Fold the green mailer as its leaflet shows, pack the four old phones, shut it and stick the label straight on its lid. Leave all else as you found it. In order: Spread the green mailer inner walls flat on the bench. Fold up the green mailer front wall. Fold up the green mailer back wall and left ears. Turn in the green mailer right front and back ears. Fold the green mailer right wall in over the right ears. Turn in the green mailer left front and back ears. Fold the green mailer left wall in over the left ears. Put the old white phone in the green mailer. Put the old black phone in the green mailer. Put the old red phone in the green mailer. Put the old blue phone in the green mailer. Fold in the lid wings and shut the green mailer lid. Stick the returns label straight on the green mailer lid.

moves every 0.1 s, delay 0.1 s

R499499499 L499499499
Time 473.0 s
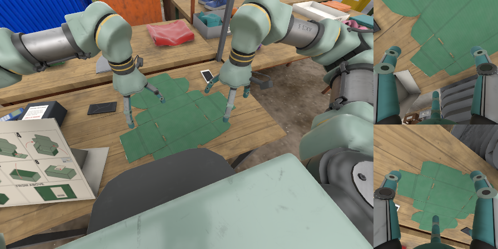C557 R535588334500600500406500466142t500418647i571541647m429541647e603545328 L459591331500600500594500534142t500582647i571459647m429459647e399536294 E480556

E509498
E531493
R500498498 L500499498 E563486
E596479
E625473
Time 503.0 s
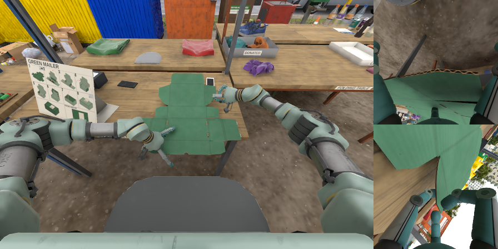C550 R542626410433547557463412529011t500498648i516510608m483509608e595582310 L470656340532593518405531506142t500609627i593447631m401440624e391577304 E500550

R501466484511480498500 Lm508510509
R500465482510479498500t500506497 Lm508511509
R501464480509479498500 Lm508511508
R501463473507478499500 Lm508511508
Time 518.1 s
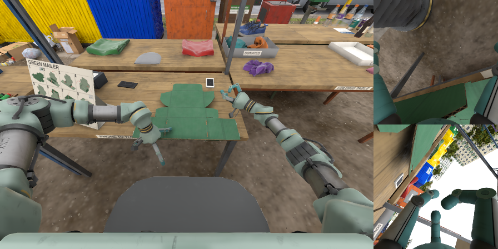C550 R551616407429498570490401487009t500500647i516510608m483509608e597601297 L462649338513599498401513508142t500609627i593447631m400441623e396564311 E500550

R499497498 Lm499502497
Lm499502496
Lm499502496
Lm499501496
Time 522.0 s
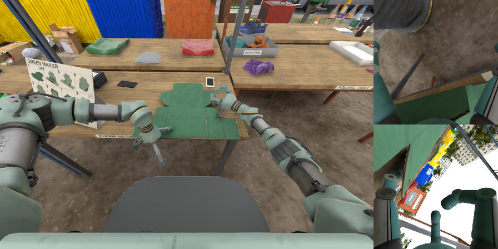C550 R536620411429498570490401487064t500418646i516510608m483509608e586604301 L462649338512599496401512508142t500609627i593447631m395439617e397563311 E500550

R497467490505489505500 Lm500501497
R502464486506487507500t500502500 Lm500501497
R505462483507485509500 Lm500501497
R506459481507484509500t500502501 Lm501501497
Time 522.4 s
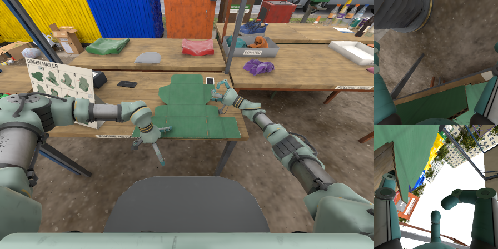C550 R535610407421489560498402481065t500417646i516510608m483509608e587600303 L462649338512599496401512508142t500609627i593447631m395440617e397563311 E500550

R506452480507483508500 Lm501501497
R505449477505483505500 Lm501500497
R504450472503481502500 Lm501501497
R502456464501479499500 Lm501501497
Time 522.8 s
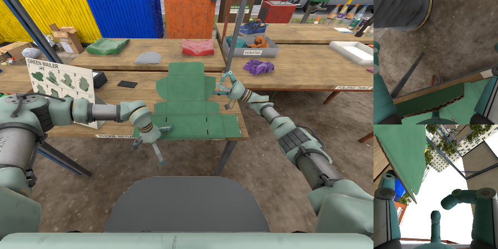C550 R537593400412479542511404474066t500414645i516510608m483509608e590594306 L462648338513599498401513508142t500609627i593447631m395439617e396563311 E500550

R501465456499478497500 Lm500501497
R499473450498478497500 Lm500501497
R498483446499479497500 Lm500501497
R497492443499481497500 Lm500501497
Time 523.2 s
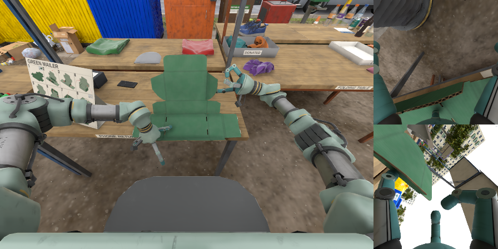C550 R537581382403483515514403479066t500414645i516510608m483509608e602586303 L462648338514599498401514508142t500609627i593447631m395439617e395563311 E500550

R497501442499484497500 Lm500501497
R496508443499486497500 Lm500501497
R496515447500488497500 Lm500501497
R495519452500489498500 Lm500501497
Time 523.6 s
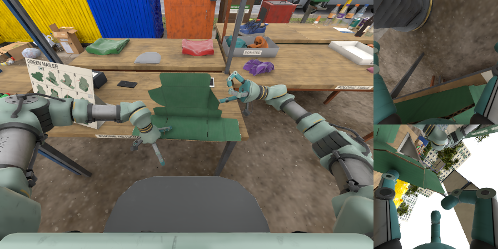C550 R536583364401487499513402482066t500415645i516510608m483509608e610586297 L462649338513599497401513508142t500609627i593447631m395439617e396563311 E500550

R496520461500491498500 Lm500501497
R496518470500492499500 Lm501500497
R497512482 Lm501500497
R499504495500498500500 Lm501500497
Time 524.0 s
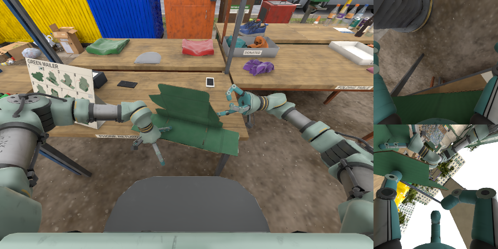C550 R535589351401490489512402483063t500419647i516510608m483509608e615589290 L462649338512599496401512507142t500609627i593447631m395440617e396563312 E500550

R500488520500505501500 Lm501500497
R501474543500510503500 Lm501500497
R502469561500513505500 Lm501500497
R502475569500515505500 Lm501500497
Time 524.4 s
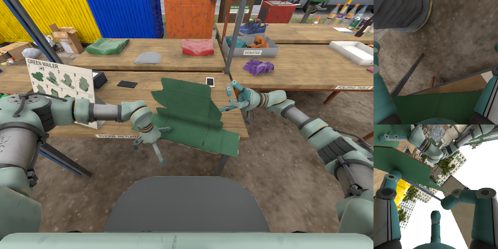C550 R536584362401487497513403482064t500418647i516510608m483509608e611587295 L462649338512599496401512507142t500609627i593447631m395440617e397563312 E500550

R501488572500519505500 Lm501500497
R500500571501523505500 Lm501500497
R500513563501525505500 Lm501501497
R502521553501524505500t500501500 Lm501501497
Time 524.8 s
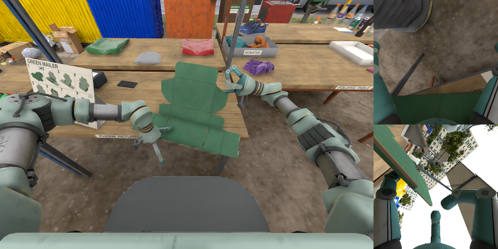C550 R536582385403482517514403478064t500418647i516510608m483509608e601586303 L462649338512599496401512507142t500609627i593447631m395439617e397563311 E500550

R513522533501518504500 Lm501501497
R525517515500512502500 Lm501501497
R537510500500507501500 Lm501501497
R543505491500504500500 Lm501501497
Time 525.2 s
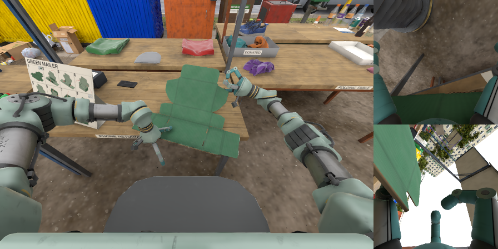C550 R542589396409478535513404475063t500419647i516510608m483509608e594590306 L462649338512599496401512507142t500609627i593447631m395439617e397563311 E500550

R547501484 Lm500501497
R545497481 Lm501501497
R531496485 Lm501501497
R514496491 Lm501501497
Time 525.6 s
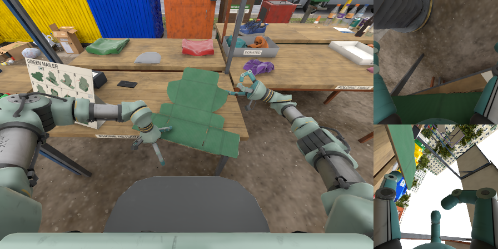C550 R558590392410478538513404475063t500419647i516510608m483509608e602590301 L462649338512599496401512507142t500609627i593447631m395439617e397563311 E500550

Lm501501497
R499498498 Lm501501497
Lm501501498
R501498496 Lm501501498
R511499486499499498500 Lm501501498
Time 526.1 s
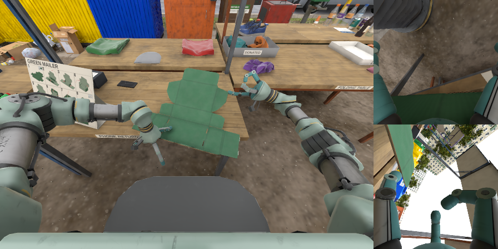C550 R560590391410478538513404474063t500419647i516510608m483509608e604589299 L462649338512599496401512508142t500609627i593447631m395440617e397563311 E500550

R521499472498498494500 Lm501501498
R516501457497495487500 Lm501500498
R501502447495492481500 Lm501500498
R487503439493489477500 Lm501501498
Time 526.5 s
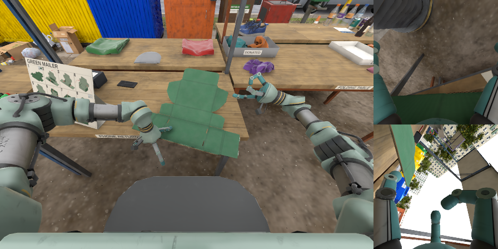C550 R566590383408485536507403477063t500419647i516510608m483509608e613588292 L462649338512599496401512508142t500609627i593447631m395440617e397563311 E500550

R481504434492488474500 Lm501500498
R478506432492488472500 Lm501500498
R476509432493488472500 Lm501500498
R473513435493488474500 Lm501501498
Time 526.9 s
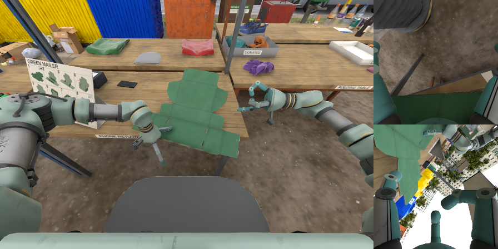C550 R560593361404516523480403485063t500419647i516510608m483509608e629578277 L462649338512599496401512507142t500609627i593447631m395439617e397563312 E500550

R471517438493489476500 Lm501501498
R469520442493489477500 Lm501501498
R468521444494490478500 Lm501501498
R467522445494490478500 Lm501501498
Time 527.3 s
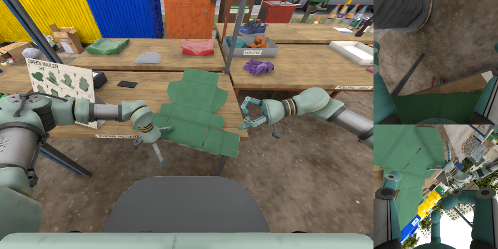C550 R550600338412546508453412489063t500419647i516510608m483509608e635569271 L462649338512599496401512507142t500609627i593447631m395439617e397563312 E500550

R467523445494491479500 Lm501500498
R468525448494491480500 Lm501500498
R471528452494492481500 Lm501500498
R478532464496494485500 Lm501501498
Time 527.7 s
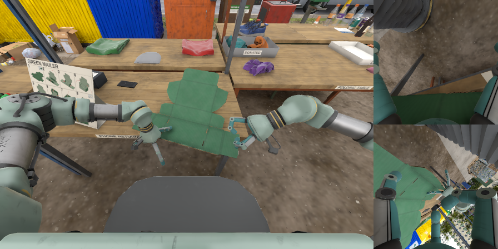C550 R539610319426567495433426488063t500419647i516510608m483509608e634567274 L462649338512599496401512507142t500609627i593447631m395439617e397563312 E500550

R487536479498496491500 Lm501501498
R495537492499498496500 Lm501501498
R499537499 Lm501501498
R501532504 Lm501501498
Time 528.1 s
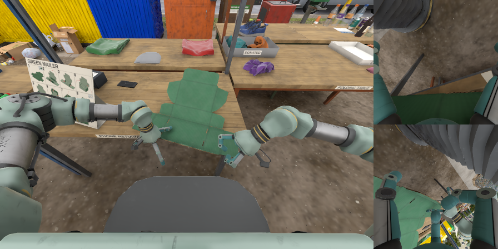C550 R534624309437577488425436487063t500419647i516510608m483509608e630572279 L462649338512599496401512507142t500609627i593447631m395439617e397563312 E500550

R503526509 Lm501501498
R507516516500499500500 Lm501501498
R510507523498498499500 Lm501501498
R513502527497496499500 Lm501501498
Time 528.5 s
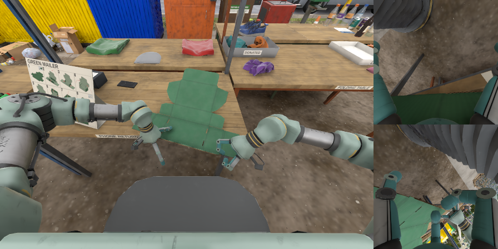C550 R535633312437577487425436487063t500419647i516510608m483509608e629575280 L462649338512599496401512507142t500609627i593447631m395439617e397563312 E500550

R514499529496495499500 Lm501501498
R515499531496494499500 Lm501500498
R514499531496493498500 Lm501500498
R513499532497493498500 Lm501500498
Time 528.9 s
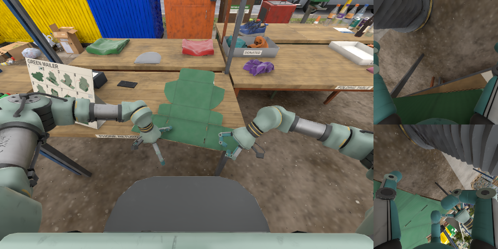C550 R540634322439576480425436485063t500419647i516510608m483509608e625575285 L462649338512599496401512507142t500609627i593447631m395440617e397563312 E500550

R512499531496493498500 Lm501501498
R510499529497494498500 Lm501501498
R507498525497495498500 Lm501501498
R504490513 Lm501500498
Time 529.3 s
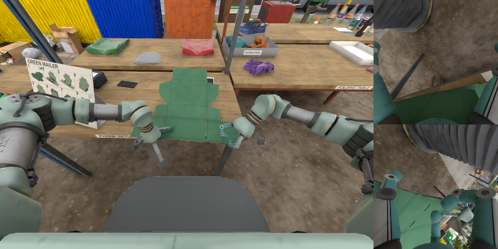C550 R545634333442576471425436482063t500419647i516510608m483509608e619573294 L462649338512599496401512507142t500609627i593447631m395440617e397563312 E500550

R502477501 Lm501500498
R501460492 Lm501500498
R500445492 Lm501500498
R497441498504496499500 Lt500501500m501500498
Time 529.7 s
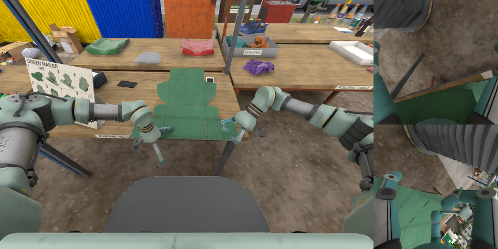C550 R546625335444577469425437481063t500419647i516510608m483509608e619567295 L462649338512599496401512507142t500609627i593447631m395440617e397563311 E500550

R493446506510491498500 Lm501500498
R489461512516485497500 Lm501500498
R487476516520482497500 Lm501500498
R487488517523481497500 Lm501500498
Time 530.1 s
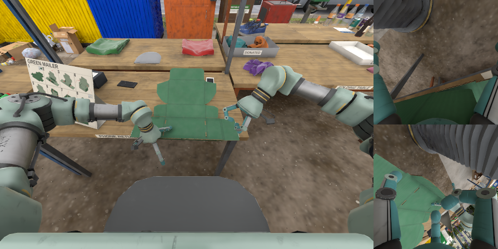C550 R545609337448581472426441468063t500419647i516510608m483509608e618560298 L462649338512599496401512507142t500610627i593447631m395439617e397563312 E500550

R487494518524480497500 Lt500499500m501500498
R487495518524480496500 Lm501500498
R487496518524480496500 Lm501500498
R487496518524480496500 Lm501500498
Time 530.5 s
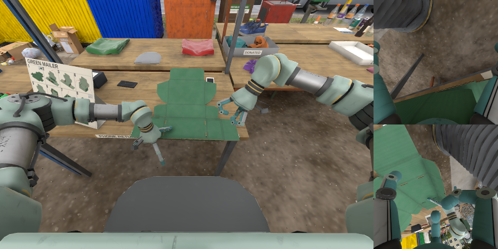C550 R541606344457589485435458437063t500419647i516510608m483509608e614555302 L462649338512599496401512507142t500609627i593447631m395439617e397563311 E500550

R486497518524480496500 Lm501500498
R481498519523480496500e488493510 Lm501500498
R475500521523480496500 Lm501500498
R463506523520482496500 Lm501501498
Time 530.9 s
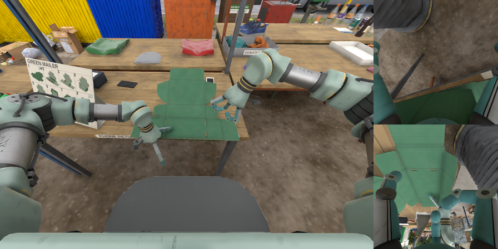C550 R535605353464593504455486412063t500419647i516510608m483509608e609552306 L462649338512599496401512507142t500609627i593447631m395439617e397563312 E500550

R452510524515485496500 Lm501501498
R443515523510488496500 Lm501500498
R439516522507491496500 Lm502500498
R438517521506492496500 Lm502500498
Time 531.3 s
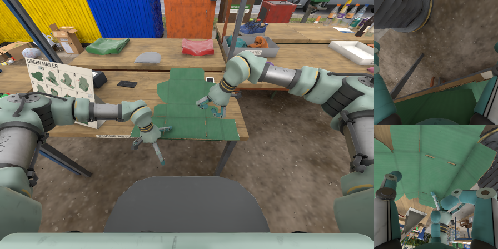C550 R521608361467593513471503404063t500419647i516510608m483509608e598552313 L462649338512599496401512507142t500609627i593447631m395440617e397563312 E500550

R439517520505492496500 Lt500501500m501501498
R453514515504494497500 Lm501501498
R473507508 Lm501501498
Lm501501498
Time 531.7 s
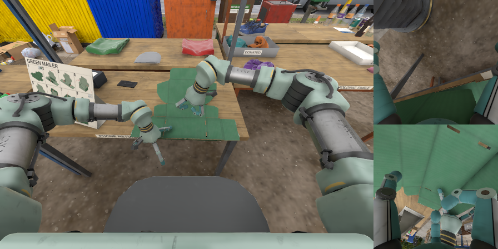C550 R499615369470594516482510402063t500419647i516510608m483509608e576555322 L462649338512599496401512507142t500610627i593447631m395439617e397563311 E500550

Lm501501498
Lm501501498
Lm501501498
Lt500499500m501501498
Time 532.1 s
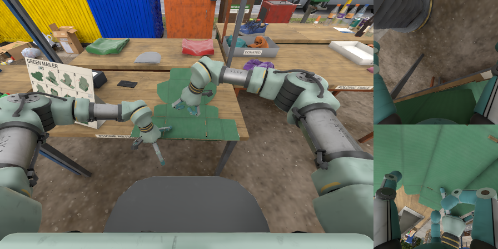C550 R497616369470594516482511402063t500419647i516510608m483509608e575555322 L462649338512599496401512507142t500610627i593447631m395439617e397563311 E500550

Lm501501498
R501499499 Lt500499499m501501498
R502499499 Lm501501498
Lm501501498
Lt500502499m502500498
Lm502500498
